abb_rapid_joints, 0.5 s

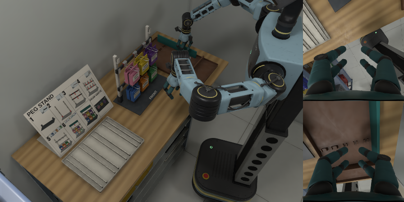R joints 86 57 -125 75 -81 53 -43, 484 -414 895, 0 0 -100, -51 -86 0, 23, tips 19 -20 131, 19 20 131, -19 20 131, -19 -20 131. L joints 106 46 -112 117 -86 74 -67, 421 143 1079, 3 -2 -100, -71 -71 -1, 33, tips 19 25 131, 19 -25 131, -19 -25 131, -19 25 132. Torso joints 834. Base. Camera 286 957 2015, 19 -60 -77, -95 -30 0
T_ROB_R: MoveAbsJ [86.3,56.9,-124.5,75.0,-81.3,53.1,-43.3], vmax, fine, tool0;
T_ROB_R: g_MoveTo 23.2;
T_ROB_R: Set_thumb [18.8,-19.9,131.2];
T_ROB_R: Set_index [18.6,19.5,130.8];
T_ROB_R: Set_middle [-18.6,20.1,130.9];
T_ROB_R: Set_ring [-18.6,-19.6,130.9];
T_ROB_L: MoveAbsJ [106.1,45.7,-111.8,116.6,-85.7,74.0,-66.7], vmax, fine, tool0;
T_ROB_L: g_MoveTo 33.3;
T_ROB_L: Set_thumb [18.6,24.6,131.1];
T_ROB_L: Set_index [18.6,-24.8,131.2];
T_ROB_L: Set_middle [-18.6,-24.7,130.8];
T_ROB_L: Set_ring [-18.6,24.8,131.6];
Set_torso [834.3];
Set_base [0.0,0.0,0.0];

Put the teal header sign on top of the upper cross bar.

T_ROB_R: MoveAbsJ [86.3,56.8,-124.6,75.0,-81.4,53.2,-43.2], vmax, fine, tool0;
T_ROB_R: g_MoveTo 23.6;
T_ROB_R: Set_thumb [18.8,-19.3,131.1];
T_ROB_R: Set_index [18.6,19.8,130.9];
T_ROB_R: Set_middle [-18.6,19.5,130.8];
T_ROB_R: Set_ring [-18.6,-19.8,131.0];
T_ROB_L: MoveAbsJ [106.0,45.8,-111.8,116.5,-85.7,74.0,-66.9], vmax, fine, tool0;
T_ROB_L: g_MoveTo 33.8;
T_ROB_L: Set_thumb [18.6,24.9,131.1];
T_ROB_L: Set_index [18.6,-25.1,131.3];
T_ROB_L: Set_middle [-18.6,-24.8,130.7];
T_ROB_L: Set_ring [-18.6,24.9,131.5];
Set_base [-36.0,-127.4,7.0];
